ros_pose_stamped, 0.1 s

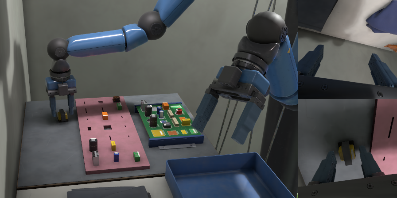R 610 -375 38, 0 0 -100, -98 22 0, 49. L 607 379 315, 65 20 -73, -7 98 20, 94. Base. Camera 1129 908 700, -52 -75 -41, -83 55 3
right_pose: {position: {x: 0.6103, y: -0.3753, z: 0.0380}, orientation: {x: -0.626, y: 0.780, z: 0.001, w: 0.000}}
right_gripper: {position: 0.0488}
left_pose: {position: {x: 0.6066, y: 0.3792, z: 0.3149}, orientation: {x: 0.001, y: 0.931, z: 0.108, w: 0.349}}
left_gripper: {position: 0.0940}
base: {forward: 0.0000, left: 0.0000, turn_left: 0.000}

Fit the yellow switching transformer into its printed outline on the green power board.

right_pose: {position: {x: 0.6105, y: -0.3753, z: 0.0351}, orientation: {x: -0.626, y: 0.780, z: 0.000, w: 0.000}}
right_gripper: {position: 0.0268}
left_pose: {position: {x: 0.6066, y: 0.3793, z: 0.3149}, orientation: {x: 0.001, y: 0.931, z: 0.107, w: 0.350}}
